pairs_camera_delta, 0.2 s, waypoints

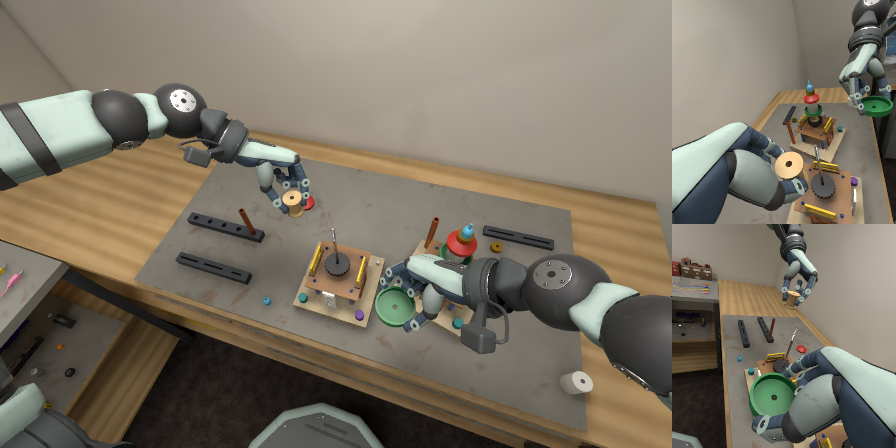R 85 113 439, -43 68 59, -44 -73 53, 34, tips 13 8 104, 12 72 106, 5 38 54, -8 35 48. L -66 -34 502, 29 86 42, -90 40 -19, 9, tips 13 -23 104, 13 -52 105, 6 -37 54, -8 -35 49. Base. Camera 675, -7 -55 -83

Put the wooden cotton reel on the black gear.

R: position x=+0 y=+0 z=+0 grip=-15 thumb thumb_x=+0 thumb_y=+7 thumb_z=+0 index index_x=+1 index_y=-7 index_z=+0 middle middle_x=+0 middle_y=+0 middle_z=+0 ring ring_x=+0 ring_y=+0 ring_z=+0 | L: position x=+14 y=+2 z=-13 rotation rx=+0.1 ry=+3.0 rz=+3.7 grip=-9 thumb thumb_x=+1 thumb_y=-7 thumb_z=-2 index index_x=+1 index_y=+7 index_z=-2 middle middle_x=+0 middle_y=+0 middle_z=+0 ring ring_x=+0 ring_y=+0 ring_z=+0
